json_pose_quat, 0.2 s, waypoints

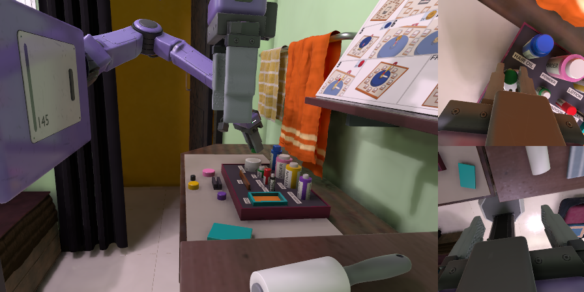R 390 -167 297, 0 0 -100, 0 -100 0, 94. L 579 356 110, 44 18 -88, 36 -93 -1, 23. Base. Camera 331 -499 333, 14 96 -25, 99 -14 4
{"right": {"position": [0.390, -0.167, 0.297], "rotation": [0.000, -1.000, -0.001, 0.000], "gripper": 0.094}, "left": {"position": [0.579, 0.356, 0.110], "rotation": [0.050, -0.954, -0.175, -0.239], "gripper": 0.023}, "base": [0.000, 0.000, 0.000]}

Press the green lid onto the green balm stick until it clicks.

{"left": {"position": [0.577, 0.296, 0.110], "rotation": [0.032, -0.963, -0.122, -0.237], "gripper": 0.000}}
